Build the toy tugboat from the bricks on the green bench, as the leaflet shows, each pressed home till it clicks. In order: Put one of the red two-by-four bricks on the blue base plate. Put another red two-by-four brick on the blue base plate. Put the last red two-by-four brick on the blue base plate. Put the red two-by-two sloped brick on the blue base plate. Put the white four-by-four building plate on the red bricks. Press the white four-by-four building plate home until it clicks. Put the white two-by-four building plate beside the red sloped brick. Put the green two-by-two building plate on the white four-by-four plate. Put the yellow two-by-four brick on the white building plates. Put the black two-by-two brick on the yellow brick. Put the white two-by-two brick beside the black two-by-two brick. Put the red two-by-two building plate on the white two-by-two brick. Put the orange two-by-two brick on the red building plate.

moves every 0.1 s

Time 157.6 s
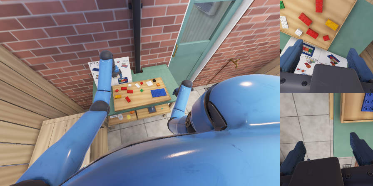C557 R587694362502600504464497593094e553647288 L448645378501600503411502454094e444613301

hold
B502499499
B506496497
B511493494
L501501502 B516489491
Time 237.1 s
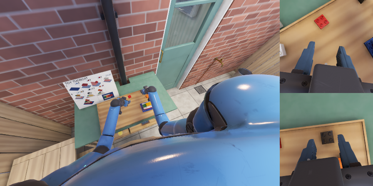C557 R508702392476581554591500541047e539649282 L464700361521581555594499465047e444648249

L459503504501481500500
L459503503501482501500
L461503502500483501500
L464503502500484500500
L472502502501487500500
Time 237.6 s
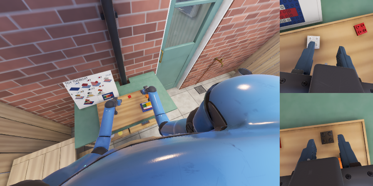C557 R508702392476581554591500541047e539649282 L443702363502580560600499497047e442648248

L480501501501490501500
L489501500
L497500500
hold
hold
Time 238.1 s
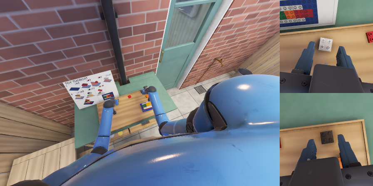C557 R508702392476581554591500541047e539649282 L437702363496580560600500506047e441648248

R497507505
R494515511
R494519513
R496519511
R497513506
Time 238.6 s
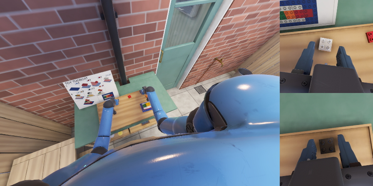C557 R505711397476581553591500541047e537648288 L437702363496580560600500506047e441648248

R499506502
hold
hold
R500499499500500500460
R500500500500500500460
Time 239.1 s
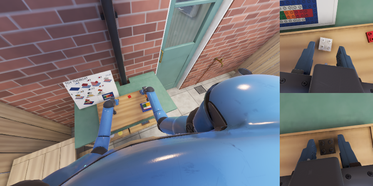C557 R505712397476581554591500541047e537647290 L437702363496580560600500506047e441648248

R500500500500500500460
hold
hold
R500499500500500500464
hold
hold
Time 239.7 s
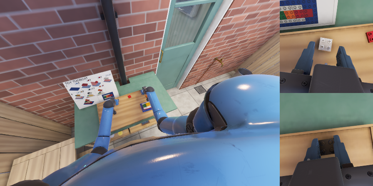C557 R505712397476581554591500541031e537647289 L437702363496580560600500506047e441648248

R500498499
R501489496
R502480491
R506476478500501500500
R509477464500503500500
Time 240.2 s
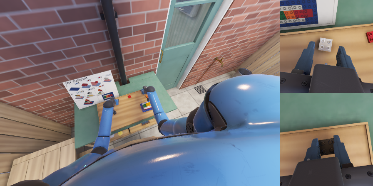C557 R507705392476581554592500540031e538649283 L437702363496580560600500506047e441648248

R511480456500504500500
R512483453500504500500
R513485452500504500500
R513487452500503500500
R512490456500503500500
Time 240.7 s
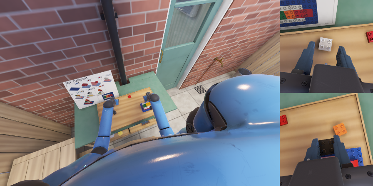C557 R513695367480581555594500534031e545650257 L437702363496580560600500506047e441648248

R510495461500503500500
R506503474
R503509487500501500500
R502509495
hold
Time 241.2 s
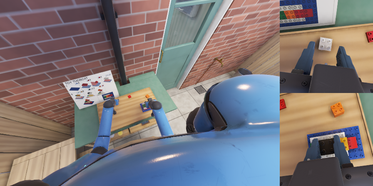C557 R516696355482581556595500531031e548648245 L437702364496580560600500506047e441648249

R500501500
hold
hold
hold
hold
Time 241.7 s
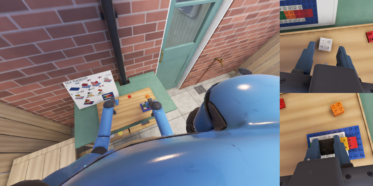C557 R516697355482581556595500531031e548648245 L437702363496580560600500506047e441648248

R500500500
hold
hold
R500502500
R499504499
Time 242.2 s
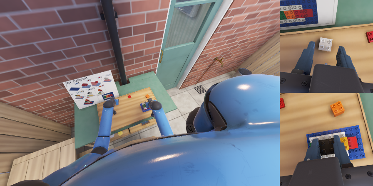C557 R516697355482581556595500531031e548648245 L437702363496580560600500506047e441648248

R499503500
R500503500
R500506500
R500509500499500500500
R500511499
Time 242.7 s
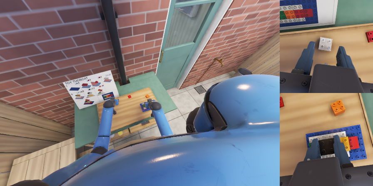C557 R516699355482581556595500531031e548648246 L437702364496580560600500506047e441648249

R500511499
R500512499
R501511499
R501506499
R500502499
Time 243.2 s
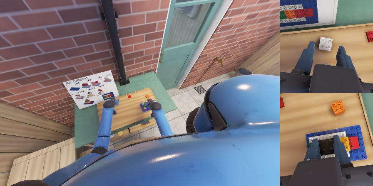C557 R516699355482580557595500530031e548648245 L437702364496580560600500506047e441648249

R500501499499500500500
hold
hold
R500499499500500500500
hold
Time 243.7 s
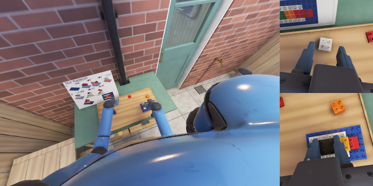C557 R516699355482580556595500530031e548648245 L437702363496580560600500506047e441648248

hold
hold
hold
R500499500500500500512 L500501501
L499507506
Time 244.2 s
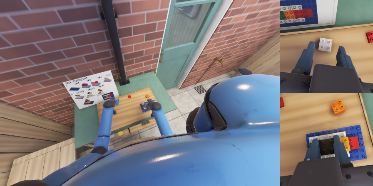C557 R516699355482581556595500530031e548648245 L437703364496580560600500506047e441648249

R500500500 L499514512
L499518513
L499519511500499500460
L500513506500499500460
L500506502500500500460
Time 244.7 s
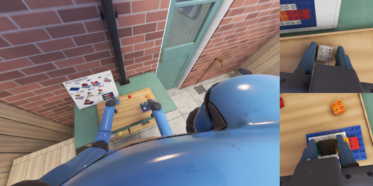C557 R516699354482581556595500530043e548648244 L437711369496580560600500507035e441646255

L500501500500500500460
L500499499500500500469
hold
R500498500 L500500500
R501490500
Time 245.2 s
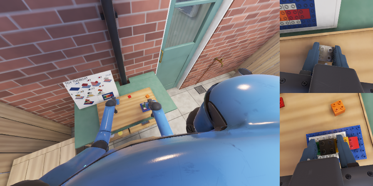C557 R516698355482581556595500530043e548648245 L437711369496580560600500507030e441646256

R505482501499499500508
R517480502499493500500
R530482504499487499500 L500498500
R539489505496483498500 L500488500
R543495506494482497500 L500476500500501500500
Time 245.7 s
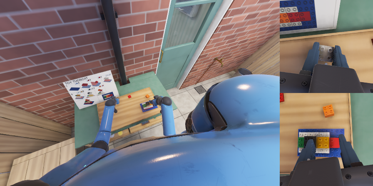C557 R530690356472583548587500549051e542649247 L437708369496580560600500507030e441646256

R544499508498482499500 L501466500500506500500
R543500508503482502500 L505459500500512500500
R541502506503483502500 L516462499499516500500
R536504505501485500500 L529470497500518500500
R525508504500488499500 L540483496500518500500
